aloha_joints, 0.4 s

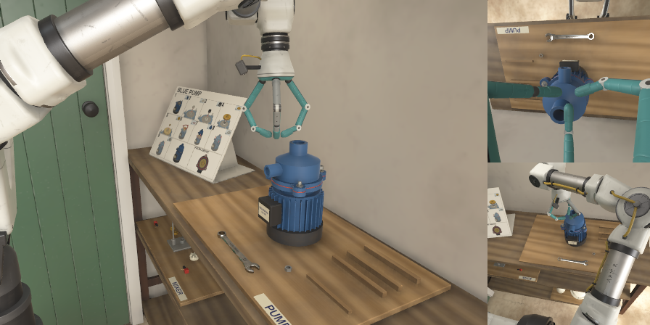R joints 125 19 -107 94 117 -90 7, 580 -37 229, -3 -14 -99, 46 88 -13, 23, tips 0 -18 167, 15 9 167, -16 9 167. Torso joints 301. Camera 176 -742 460, 40 86 -31, 91 -42 1
[2.178, 0.326, -1.869, 1.649, 2.040, -1.571, 0.129, 0.13, 0.000, -0.018, 0.167, 0.015, 0.009, 0.167, -0.016, 0.009, 0.167, 0.301]

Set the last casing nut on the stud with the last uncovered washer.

[2.178, 0.661, -1.950, 1.970, 1.928, -1.460, 0.131, 0.13, 0.000, -0.018, 0.167, 0.015, 0.009, 0.167, -0.015, 0.009, 0.168, 0.301]
